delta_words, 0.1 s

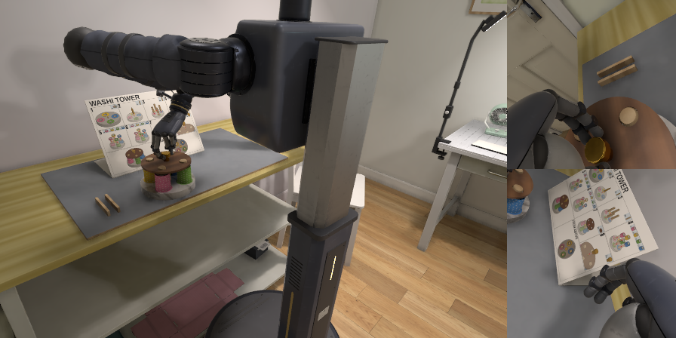R -40 303 1248, 0 100 0, -99 0 -15, 54, tips 15 12 125, 24 81 125, 7 82 126, -10 40 66, -22 40 59. L -264 418 913, 1 100 0, 49 0 87, 27, tips 15 -25 125, 24 -67 126, 7 -67 125, -10 -42 56, -22 -41 51. Base. Camera 550, 2 45 89, 100 -4 0

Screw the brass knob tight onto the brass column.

R right 0 open 1t500500500i500500500m500499500r500500500l500500500 L away 1 ccw 16 open 6t500503500i500497500m500497500r500500500l501500500 B500500500
